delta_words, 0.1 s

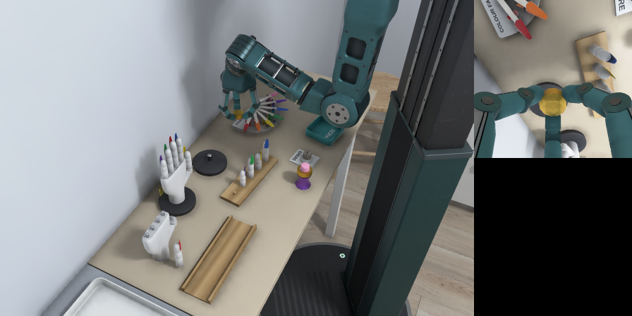R 2 847 1068, 0 100 -1, 14 -1 -99, 24, tips 0 -21 152, 18 10 152, -18 10 152. Base. Camera 997, 0 69 72, 100 0 0

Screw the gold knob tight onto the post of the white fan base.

R right 16 down 13 away 55 tipaway 1 ccw 2 close 14t500509496i488494494m512492494 B500500500
